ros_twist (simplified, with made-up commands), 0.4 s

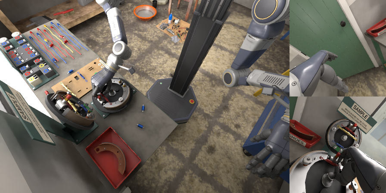R 557 -212 53, 39 2 -92, 91 -14 38, 4, tips 17 33 106, 18 61 108, 6 43 73, -10 40 63, -21 39 58. L 443 404 164, 29 0 -96, -96 0 -29, 96, tips 15 12 123, 21 -106 124, 4 -106 125, -13 -107 122, -28 -104 102. Base. Camera 700 138 640, -40 -27 -88, -59 81 2

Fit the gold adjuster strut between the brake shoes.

right_twist: {linear: {x: 0.002, y: 0.001, z: 0.096}, angular: {x: 0.00, y: 0.00, z: 0.00}}
right_gripper: {position: 0.005}
right_thumb: {thumb_x: 0.000, thumb_y: 0.000, thumb_z: 0.000}
right_index: {index_x: 0.000, index_y: 0.000, index_z: 0.000}
right_middle: {middle_x: 0.000, middle_y: 0.000, middle_z: 0.000}
right_ring: {ring_x: 0.000, ring_y: -0.001, ring_z: 0.003}
right_little: {little_x: 0.000, little_y: -0.001, little_z: 0.003}
left_twist: {linear: {x: 0.000, y: 0.000, z: 0.000}, angular: {x: 0.00, y: 0.00, z: 0.00}}
left_gripper: {position: 0.096}
left_thumb: {thumb_x: 0.000, thumb_y: 0.000, thumb_z: 0.000}
left_index: {index_x: 0.000, index_y: 0.000, index_z: 0.000}
left_middle: {middle_x: 0.000, middle_y: 0.000, middle_z: 0.000}
left_ring: {ring_x: 0.000, ring_y: 0.000, ring_z: 0.000}
left_little: {little_x: 0.000, little_y: 0.000, little_z: 0.000}
cmd_vel: {linear: {x: 0.000, y: 0.000}, angular: {z: 0.000}}
